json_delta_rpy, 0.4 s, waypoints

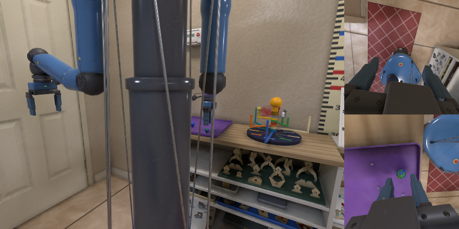R 371 -320 71, 0 0 -100, -83 55 0, 37. L 278 450 186, 2 3 -100, 76 -65 0, 94. Base. Camera -613 29 339, 97 -15 -21, -15 -99 -1

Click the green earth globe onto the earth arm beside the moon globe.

{"right": {"position": {"x": 1.9, "y": 0.4, "z": -44.5}, "rotation": {"roll": -0.3, "pitch": -0.3, "yaw": -0.5}}, "base": {"forward": 0.1, "left": -0.2, "turn_left": 0.0}}
